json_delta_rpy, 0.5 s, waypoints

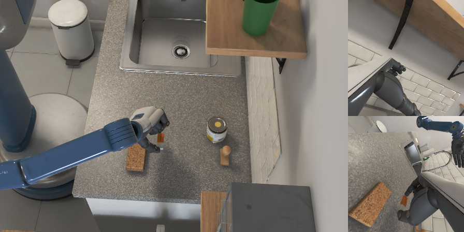R 656 -403 76, 44 -1 -90, 1 100 0, 35, tips 21 27 177, 21 105 178, 9 62 91, -14 59 80, -31 59 73. L 797 23 386, 39 -86 -32, -92 -32 -24, 136, tips 21 15 175, 30 -148 177, 6 -149 178, -18 -150 173, -40 -147 146. Camera 727 -1107 1327, -1 54 -84, 100 5 2

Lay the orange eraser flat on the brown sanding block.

{"right": {"position": {"x": -74.2, "y": -38.4, "z": -7.7}, "rotation": {"roll": 0.0, "pitch": 0.8, "yaw": 0.1}, "grip": 0.15, "thumb": {"thumb_x": 0.7, "thumb_y": 9.6, "thumb_z": -1.6}, "index": {"index_x": 1.1, "index_y": -10.3, "index_z": -1.3}, "middle": {"middle_x": 0.0, "middle_y": 1.4, "middle_z": -1.7}, "ring": {"ring_x": -0.2, "ring_y": 0.2, "ring_z": -0.3}, "little": {"little_x": 0.6, "little_y": -0.1, "little_z": 0.0}}, "left": {"position": {"x": 0.2, "y": 0.2, "z": -0.2}, "rotation": {"roll": 0.0, "pitch": 0.0, "yaw": 0.1}}}
